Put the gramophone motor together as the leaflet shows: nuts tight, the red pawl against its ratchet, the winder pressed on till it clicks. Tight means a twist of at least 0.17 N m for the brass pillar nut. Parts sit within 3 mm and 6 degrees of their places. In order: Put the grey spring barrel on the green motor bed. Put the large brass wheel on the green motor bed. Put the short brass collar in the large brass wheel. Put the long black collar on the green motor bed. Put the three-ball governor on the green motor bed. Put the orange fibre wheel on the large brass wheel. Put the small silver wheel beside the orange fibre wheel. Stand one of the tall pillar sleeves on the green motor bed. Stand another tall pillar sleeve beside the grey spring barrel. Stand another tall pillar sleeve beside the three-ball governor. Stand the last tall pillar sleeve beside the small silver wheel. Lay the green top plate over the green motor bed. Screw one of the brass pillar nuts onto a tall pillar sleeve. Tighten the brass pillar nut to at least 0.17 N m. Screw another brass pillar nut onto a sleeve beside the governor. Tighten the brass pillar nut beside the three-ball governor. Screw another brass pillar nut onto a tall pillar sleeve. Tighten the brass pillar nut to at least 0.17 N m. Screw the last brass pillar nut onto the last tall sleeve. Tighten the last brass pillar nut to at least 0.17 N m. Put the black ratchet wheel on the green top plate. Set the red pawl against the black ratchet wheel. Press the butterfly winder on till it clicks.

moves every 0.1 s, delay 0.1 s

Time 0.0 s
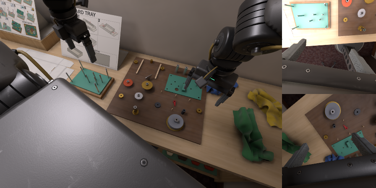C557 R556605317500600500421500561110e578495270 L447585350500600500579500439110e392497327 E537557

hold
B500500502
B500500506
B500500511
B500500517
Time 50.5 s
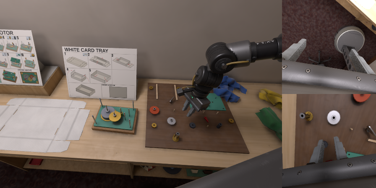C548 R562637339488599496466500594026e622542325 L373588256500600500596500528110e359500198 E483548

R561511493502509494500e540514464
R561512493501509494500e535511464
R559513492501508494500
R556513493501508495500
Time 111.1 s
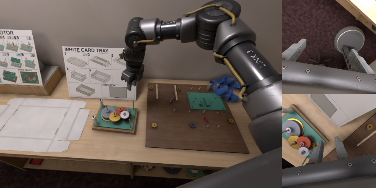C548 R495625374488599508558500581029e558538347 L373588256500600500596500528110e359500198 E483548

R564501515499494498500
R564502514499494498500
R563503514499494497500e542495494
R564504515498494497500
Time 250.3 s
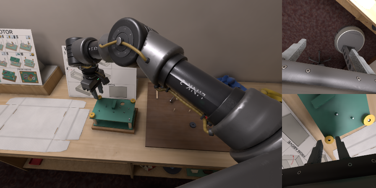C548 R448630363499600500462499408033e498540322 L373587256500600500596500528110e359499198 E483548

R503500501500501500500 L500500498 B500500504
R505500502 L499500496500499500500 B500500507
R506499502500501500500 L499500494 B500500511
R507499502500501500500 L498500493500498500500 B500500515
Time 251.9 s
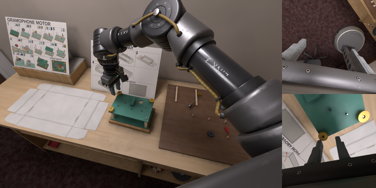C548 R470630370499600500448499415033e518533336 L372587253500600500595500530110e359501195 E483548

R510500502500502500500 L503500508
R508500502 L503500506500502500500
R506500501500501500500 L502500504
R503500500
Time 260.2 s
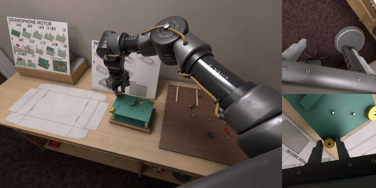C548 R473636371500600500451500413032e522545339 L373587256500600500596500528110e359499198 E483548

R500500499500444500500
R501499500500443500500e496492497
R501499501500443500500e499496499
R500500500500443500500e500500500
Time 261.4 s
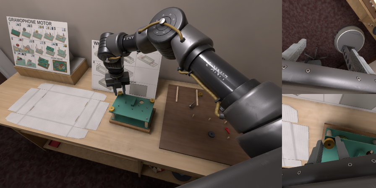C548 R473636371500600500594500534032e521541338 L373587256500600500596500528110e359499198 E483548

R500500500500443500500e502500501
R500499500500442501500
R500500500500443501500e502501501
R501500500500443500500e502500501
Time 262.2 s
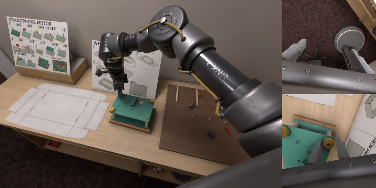C548 R473636371500600500461500592032e521540338 L373587256500600500596500528110e359499198 E483548

R500500500500443500500
R501500500500459500500
R501499500500481500500
R500500499
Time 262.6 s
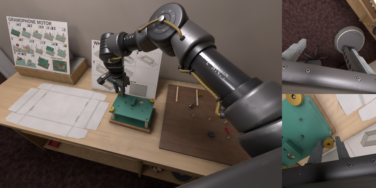C548 R474636371500600500418500557032e521538338 L373587256500600500596500528110e359499198 E483548

hold
hold
R500500500500500500486
hold
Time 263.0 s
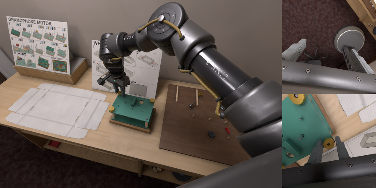C548 R473636371500600500417500556028e520538337 L373587256500600500596500528110e359499198 E483548

hold
hold
R500500501500507500500
R500500501500528500494
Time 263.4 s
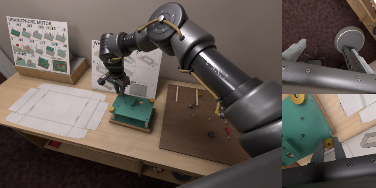C548 R473636371500600500419500559023e520539338 L373587256500600500596500528110e359499198 E483548

R500500501500547500500
R500500501500556500500
R500500501500558500500
R500500501500560500500
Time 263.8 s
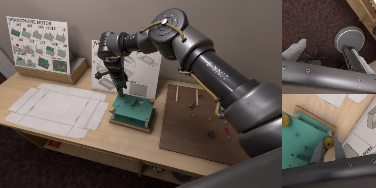C548 R473636371500600500477500597023e522543339 L373587256500600500596500528110e359499198 E483548

R500500501500560500500
R500500501500559500500
R500500501500559500500e501507502
R500500501500559500500e500501500
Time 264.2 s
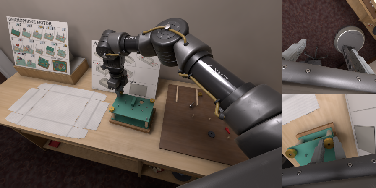C548 R473636371500600500557500582023e522548339 L373587256500600500596500528110e359499198 E483548

R500500501500559500500e500499500
R500500501500558500500e500498500
R500500501500558500500e500498500
R500500501500559500500
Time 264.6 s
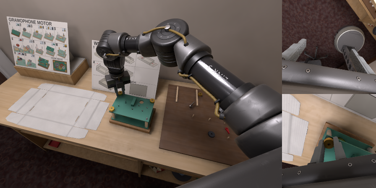C548 R473636371500600500599500514023e523548340 L373587256500600500596500528110e359499198 E483548

R500500501500558499500e498501500
R500500501500558499500e497498500
R500500501500558500500e500499499
R500500501500558500500e500500499
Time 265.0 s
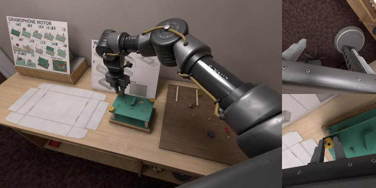C548 R474636371500600500577500437023e522548340 L373587256500600500596500528110e359499198 E483548

R500500501500558500500e500501500
R500500501500558500500e500500500
R500500501500558500500e500500499
R500500500500559500500e499500500
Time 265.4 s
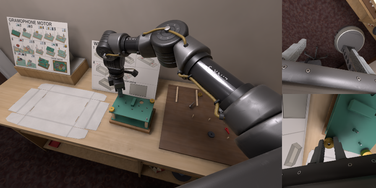C548 R473636371500600500506500400023e522548340 L373587256500600500596500528110e359499198 E483548

R500500500500558500500e499501500 Le500501500
R500500501499558500500e499498498
R500500501500558500500
R500500501500558500500e501501500
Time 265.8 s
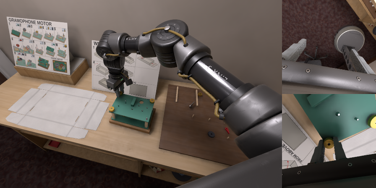C548 R473636371500600500431500428023e522549340 L373587256500600500596500528110e359499198 E483548

R500500501500552500500
R500500500500531500500
hold
hold
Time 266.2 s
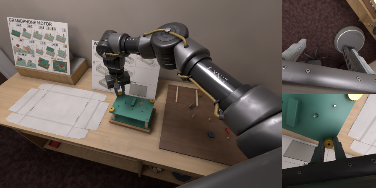C548 R473637371500600500405500468023e523550340 L373587256500600500596500528110e359499198 E483548

hold
R500500500500500500510
R500500500500500500509
hold
hold
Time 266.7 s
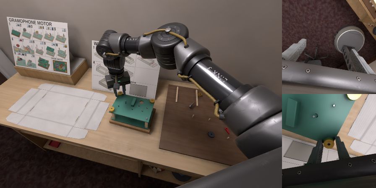C548 R473637371500600500405500468032e523550340 L373588256500600500596500528110e359499198 E483548

R500500500500493500500
R500500500500473500500
R500500500500453500500
R500500500500444500500
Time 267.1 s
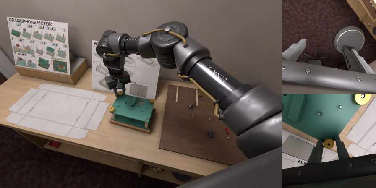C548 R473637371500600500422500438032e522549339 L373587256500600500596500528110e359499198 E483548

R501500500500442500500e498484498
R501499500500442500500
R501499500500442500500
R500499500500442500500
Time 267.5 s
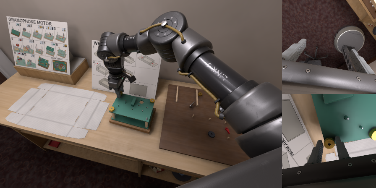C548 R473636371500600500493500400032e521542338 L373587256500600500596500528110e359499198 E483548

R500500500500443500500e499496499
R500500500500443500500e501503501
R500500500500443500500
R501500500500442500500e502500501
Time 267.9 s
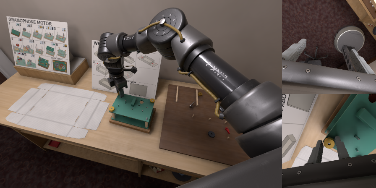C548 R473636371500600500568500426032e521541338 L373587256500600500596500528110e359499198 E483548

R500500500500442500500
R500500500500442500500e502500501
R500500500500443500500e502500501
R500500500500443500500e503503502
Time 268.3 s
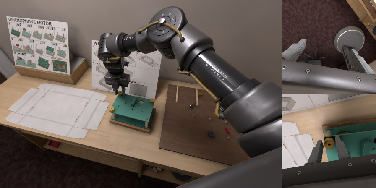C548 R474636371500600500600500499032e521541338 L373587256500600500596500528110e359499198 E483548

R500500500500442500500
R500500500500442500500e502500501
R500500500500442500500
R500500500500442500500e502500501
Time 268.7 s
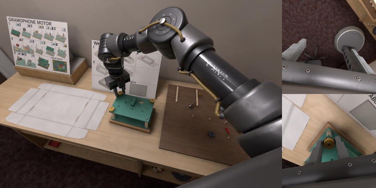C548 R473636371500600500569500572032e521541338 L373587256500600500596500528110e359499198 E483548

R500499500500442500500e502500501
R501500500500442500500e502501501
R501500500500442500500e500500500
R500500500499442500500e500500500
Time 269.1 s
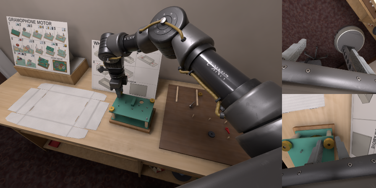C548 R473636371500600500494500600032e521541338 L373587256500600500596500528110e359499198 E483548

R500500500499442500500e500499500
R500500500500443500500e500500500
R500499500500449500500
R500500500500469500500
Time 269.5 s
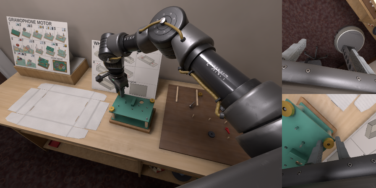C548 R473636371500600500425500566032e521540338 L373587256500600500596500528110e359499198 E483548

hold
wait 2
R501500500500500500486
hold
hold
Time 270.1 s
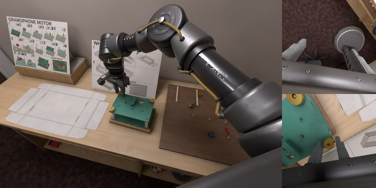C548 R474636371500600500419500558032e521539338 L373587256500600500596500528110e359499198 E483548

hold
hold
hold
R499500500500507500500
R499500500500528500500
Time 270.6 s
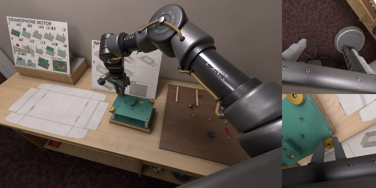C548 R474636371500600500419500559023e521540338 L373587256500600500596500528110e359499198 E483548

R499500500500547500500
R499500500500557500500
R499500500500559500500
R499500500500559500500
